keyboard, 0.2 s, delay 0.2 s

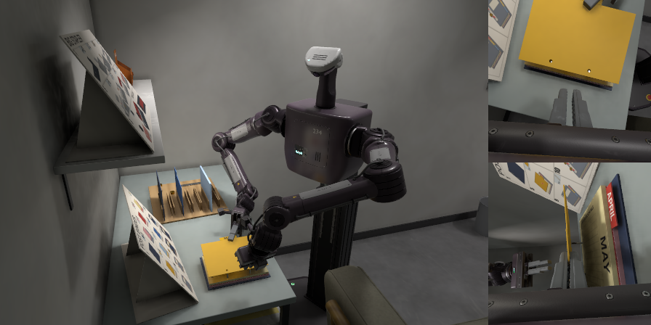R -51 757 1030, -25 15 -96, -5 98 17, 2. L 10 714 840, -23 85 47, 90 0 44, 7. Base. Camera 834, 0 40 92, 100 0 0

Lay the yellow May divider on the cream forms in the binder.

R> d1 f3 x2
